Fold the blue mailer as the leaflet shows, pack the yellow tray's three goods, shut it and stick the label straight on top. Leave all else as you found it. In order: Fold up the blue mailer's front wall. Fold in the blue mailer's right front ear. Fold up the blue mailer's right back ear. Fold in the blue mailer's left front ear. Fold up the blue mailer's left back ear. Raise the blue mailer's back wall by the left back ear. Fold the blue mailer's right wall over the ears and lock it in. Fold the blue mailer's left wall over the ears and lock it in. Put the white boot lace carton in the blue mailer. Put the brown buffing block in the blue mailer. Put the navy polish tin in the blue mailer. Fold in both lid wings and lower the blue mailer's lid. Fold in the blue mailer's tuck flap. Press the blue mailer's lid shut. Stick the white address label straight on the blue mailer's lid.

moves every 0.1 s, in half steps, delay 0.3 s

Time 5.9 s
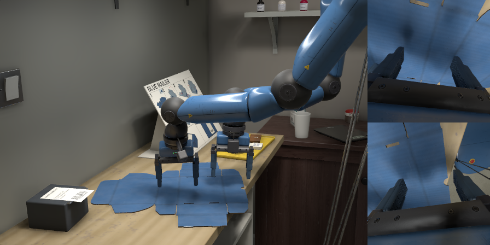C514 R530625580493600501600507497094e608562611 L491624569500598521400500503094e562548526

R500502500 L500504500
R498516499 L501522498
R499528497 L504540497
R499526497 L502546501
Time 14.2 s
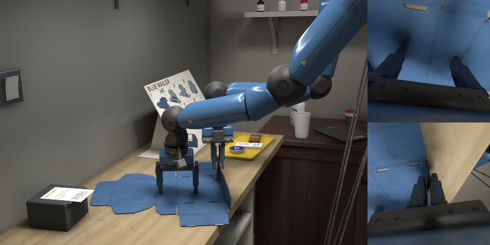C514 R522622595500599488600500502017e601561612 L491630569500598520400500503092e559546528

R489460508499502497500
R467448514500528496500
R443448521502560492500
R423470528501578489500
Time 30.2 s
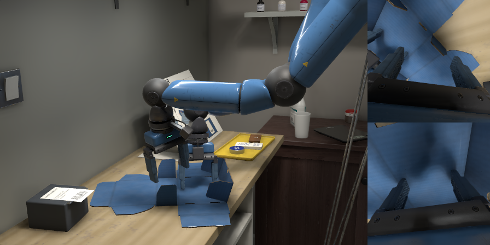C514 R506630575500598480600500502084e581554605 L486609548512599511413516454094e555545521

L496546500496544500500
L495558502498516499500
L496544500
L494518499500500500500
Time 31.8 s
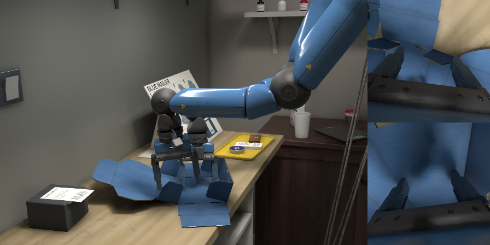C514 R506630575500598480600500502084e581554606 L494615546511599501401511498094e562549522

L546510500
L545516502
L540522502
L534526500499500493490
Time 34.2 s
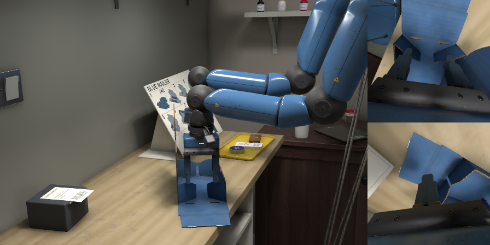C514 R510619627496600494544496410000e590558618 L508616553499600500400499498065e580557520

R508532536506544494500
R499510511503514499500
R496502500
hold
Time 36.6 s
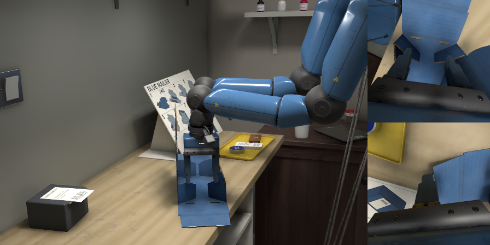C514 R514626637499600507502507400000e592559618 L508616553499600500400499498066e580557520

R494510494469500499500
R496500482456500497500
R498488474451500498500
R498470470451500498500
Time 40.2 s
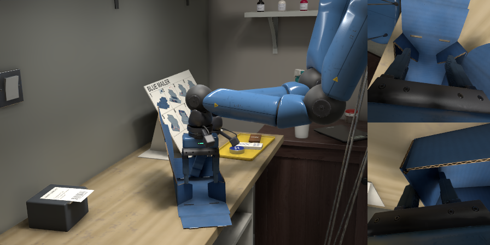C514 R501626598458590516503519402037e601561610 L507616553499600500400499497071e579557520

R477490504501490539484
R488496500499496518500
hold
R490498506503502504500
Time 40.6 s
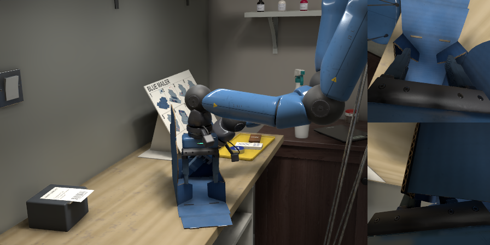C514 R496625600429569516503526403025e610562612 L507616553500600500400500497070e579557520

hold
hold
R492510507503504504508
R492522507
R492534511504504502500
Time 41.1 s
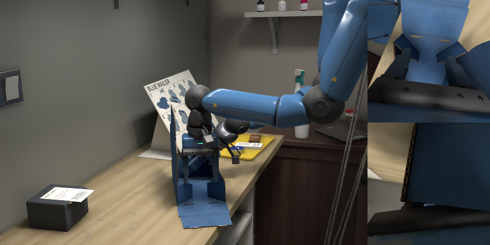C514 R496625600429568514504525403023e611562613 L507616553500600500400500497070e579557520

R492544514
R494546515
R494542515504504502508
R493536512503502504508
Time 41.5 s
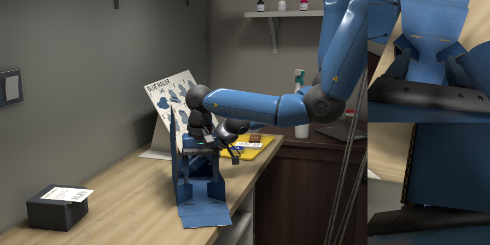C514 R495625600428568514504524403025e610562612 L507616553499600501400499497069e579557520

hold
hold
hold
L502496488
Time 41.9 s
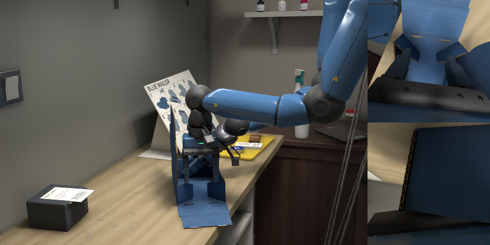C514 R496626600429569515504525403027e609562612 L507616553500600501400500497070e579557520

L502470471498496499460
L494470449499468502460
R492532511501502507500 L494490428500436500460
L495508417499420497460
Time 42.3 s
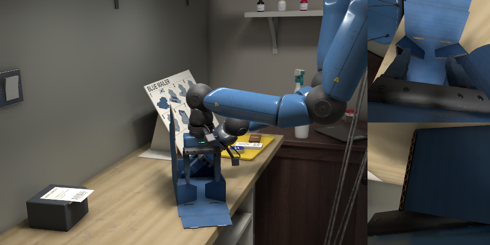C514 R496627600430570515504525403027e609562612 L508612549500600500400500492070e581558519

L492518418499418497460
L491530424498420499466
L494544428498418499500
L495552431498418499500
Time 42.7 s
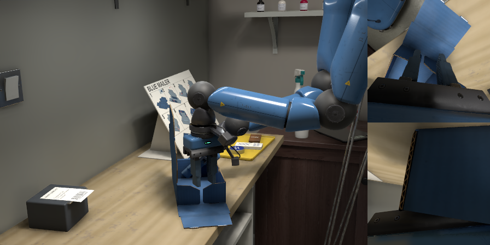C514 R496627600430570515504525403027e609562612 L508612533500600500417500444020e584559513

L495554434500420500500
L497548443500420500500
L495540454498424499500
L494524474498454499500
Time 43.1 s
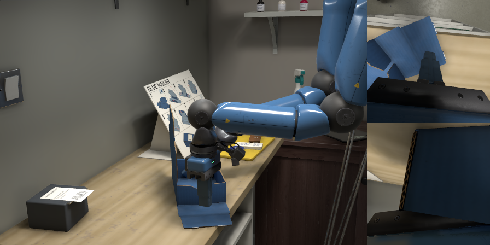C514 R496627600430570515504525403027e609562612 L508622517500600500466500406000e587560509

L492510493498484499500
hold
hold
hold
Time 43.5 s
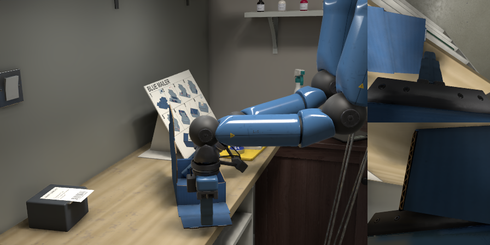C514 R496627600430570515504525403027e609562612 L508627510500600500503500400000e587560508

hold
hold
L492504502
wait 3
L498522499501494498500
L502536496501490498500
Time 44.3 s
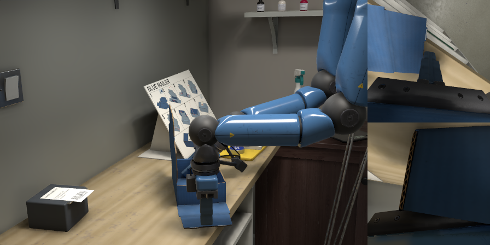C514 R496627600430570515504525403027e609562612 L508627511500600500502500400000e587560508

L501528507
L494510519500498500500
L493502517498498499500
L492496511496500498500
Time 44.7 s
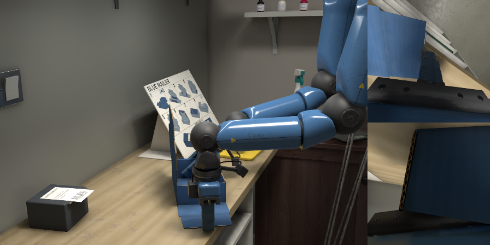C514 R496627600430570515504525403027e609562612 L510631511500600500507500400000e587560508

L492486511492502498500
L491480513486500497500
L491476516483500498500
L491474520485500499500
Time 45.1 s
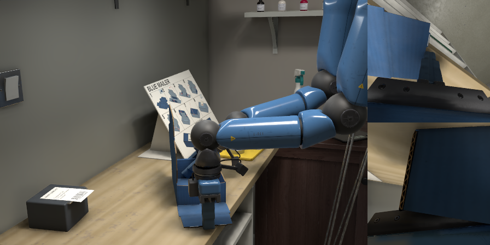C514 R496627600430570515505525403027e609562612 L510629511500600495507495400000e587560509

L491474525488500498500
L491476525490502497500
L493496505505502498500
L494518485522500501500
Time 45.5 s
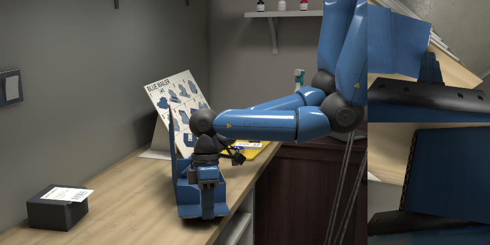C514 R496627600430570515505526403027e609562612 L509623514501598482508482402000e586560511

L495544477530500503500
L494558481531500501500
L494544490529500502500
L493520501526500503500
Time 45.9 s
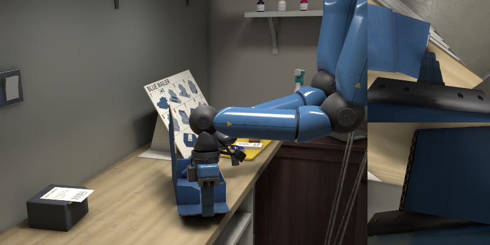C514 R496627600430570515505526403027e609562612 L510628511500600496507496400000e588560509

L493506512536500501500
L492496523548500504500
L489480528550500505500
L490464531548502504500
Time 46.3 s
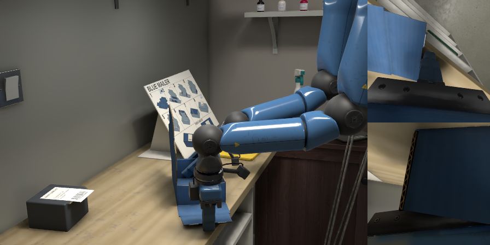C514 R496627600430570515505526403027e609562612 L510631511499598517507517402000e588560506

L489468544553502504500
L488480555560500503538
L488496551554500502500
L489506542542500502540
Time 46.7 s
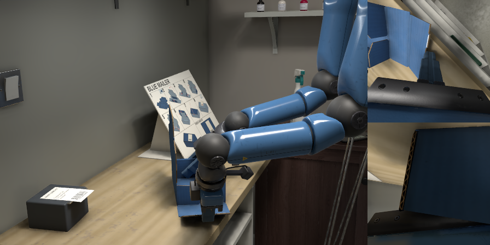C514 R496627600430570515505525403027e609562612 L509624518495581558506559419000e587560503

L492506527524500502540
L494508519509500500540
R493530512501504507508 L493508512502500501530
hold
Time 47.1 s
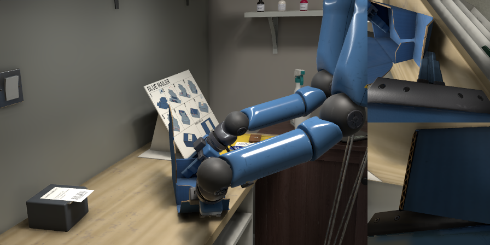C514 R496627600430570514505525403027e609562612 L508623524494564577505577437014e583559500

hold
L493504508
L491502536501502498500
L489496567499502497500
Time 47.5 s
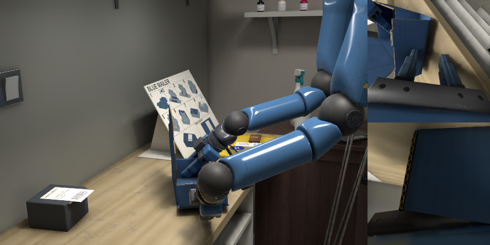C514 R496627601430570515505525403027e609562612 L508623525493562578504578438044e583559500

L489484569488500498500
L489472558472500496500
L491476559457500495500
L489484562450500495500
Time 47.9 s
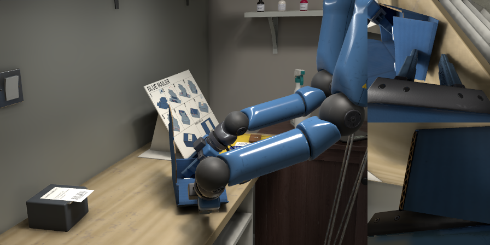C514 R496627601430570515505525403027e609562612 L508620537494567574505574433044e585560504

L487496557450500495500
L488508543453500495500
L489522524453500495500
L493534508453500495493
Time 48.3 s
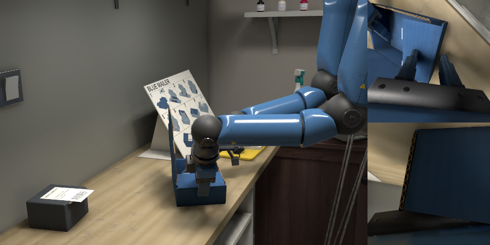C514 R496627601430570515505525403027e609562612 L507616549496589545506545411044e587560510

L494536499457500495500
L493536492462500499494
L485536490461498522500
L476534489459500546500
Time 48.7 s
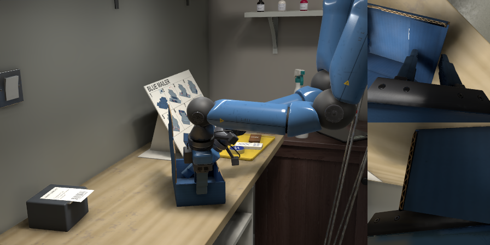C514 R496627601430570515505525403027e609562612 L507621551498599517507517402041e582558516

L471520486459504550500
L467506484462506545496
L467498486469508544500
L467496486477510547500
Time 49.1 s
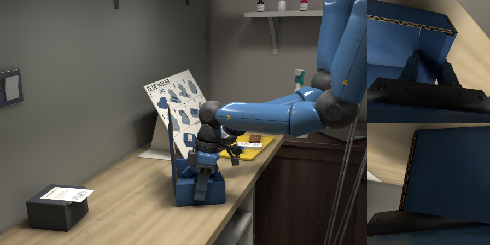C514 R496627601430570515505525403027e609562612 L503626548468593484507485401039e588560518

L466496483485510549500
R494530511 L467498484491510545490
L476504489495506529490
L482508490497500510484
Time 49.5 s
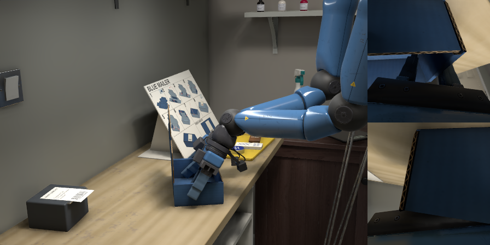C514 R495627601430570516503525403028e609562612 L498624547436573477506475403034e596561516

hold
R495530509501500507508 L487512495497498501500
hold
hold
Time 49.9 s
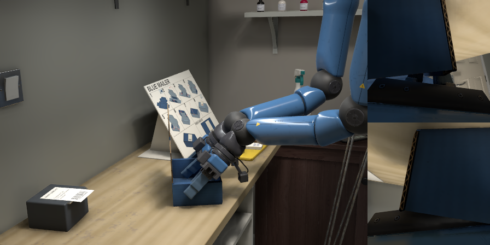C514 R495627601430570516503525403028e608562612 L497623546430568478506475403022e599562514

hold
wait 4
L487524495497498501508
L488536493
L489546492498496499508
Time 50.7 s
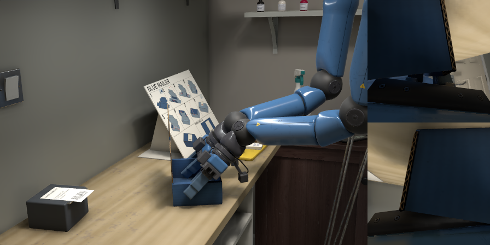C514 R495627601430570516503525403028e608562612 L497623546429567478506475403022e599562513

R494530511 L491554488498494499508
L492546489496494498508
L491540491497496501508
L490536490
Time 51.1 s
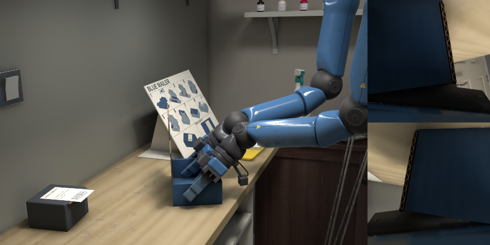C514 R495627600430570516503525403028e608562612 L496626546430568479505475403026e598561514

hold
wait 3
R495522509501500507510 L492526493496496507511
R494516506501500507508 L493518496
R494508503 L494510499
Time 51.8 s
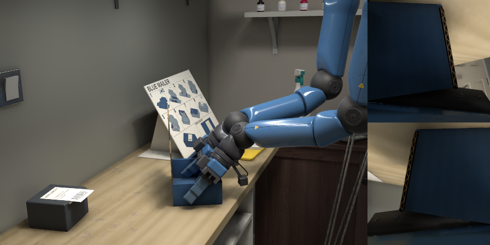C514 R495627601430570516503525403028e608562612 L497626546431570479505475403025e597562514

R493502501 L493504501
R495498502 L493500501
R495492502 L494494499499496506500
R497474501495496502500 L498476499505498503500
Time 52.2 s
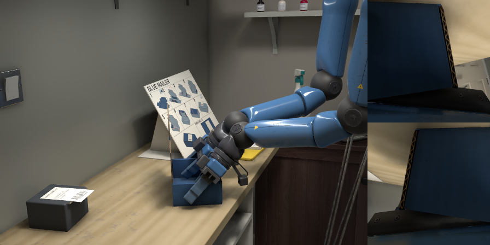C514 R495626600430569516503525403036e609562612 L497626546431569478505475403036e598562514

R504452497488492498500 L506454501513498498500
R513428501479496484500 L521430503523494487500
R523420508473502469500 L535416499530498475504
R543448542478508470500 L528426479520518472500
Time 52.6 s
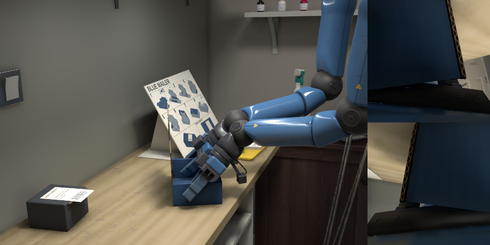C514 R494622600429569512505522403036e612562613 L496622547431569480506478403036e600562512

R566488579489512474500 L515446456505540473500
R579510598496514475500 L509454446499548477500
R582512600496514477529 L509452446498550478500
R585512599496514477500 L512452445496550477500
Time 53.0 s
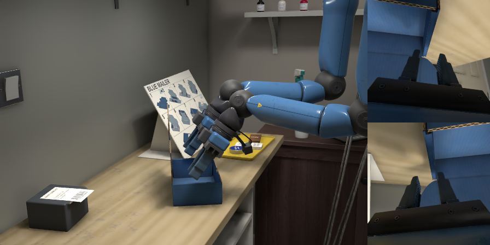C514 R505609609445584502504505400036e616562614 L502604542446584498491492401036e606562508

R587512600496514475500 L510452444496550477500
R587514600496514475500 L510454444497550476500
R585514599497514476500 L508458448498546478500
R586514597497514476500 L504474468498528487500
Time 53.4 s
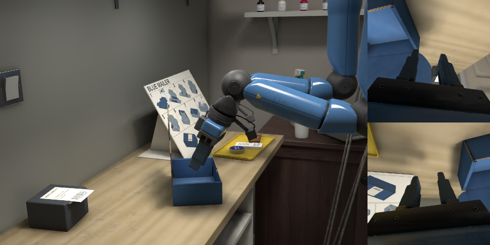C514 R523611631461592503494501400045e624562613 L504593530463592515453495412040e601562508

R585512599497516476500 L501492489498510495500
R585510599497516476500
R584514596496514475500
R567530587496514475500
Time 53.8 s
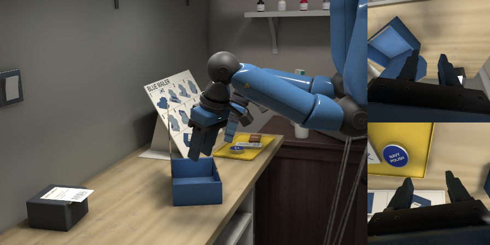C514 R539613649475597503485499401065e625562610 L505587522476595521435500424040e593561508

R543542571497512476500
R521530541500508484500
R507512516
hold
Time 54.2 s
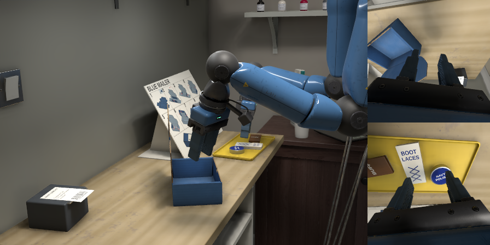C514 R556619670494600501474499403065e617562614 L506587522477595520434500424040e593561508

hold
hold
hold
R500500500 L502500501
